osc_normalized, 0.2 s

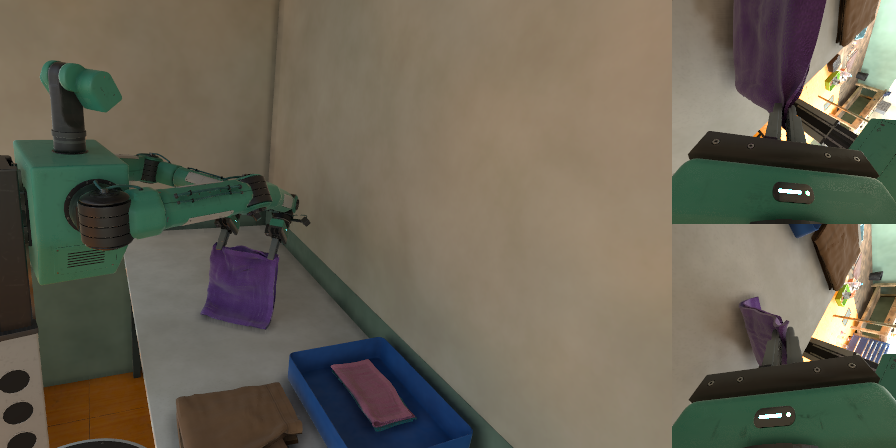R 636 -42 232, -50 -44 -75, -56 -50 67, 8. L 513 96 234, -50 -44 -75, -56 -49 67, 8. Base. Camera -173 -1333 889, 61 73 -32, 79 -61 11

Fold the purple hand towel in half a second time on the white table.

[0.025, 0.020, -0.082, 0.077, -0.080, 0.000, 0.93, 0.023, 0.024, -0.090, 0.070, -0.090, 0.000, 0.90, 0.000, 0.000, 0.000]
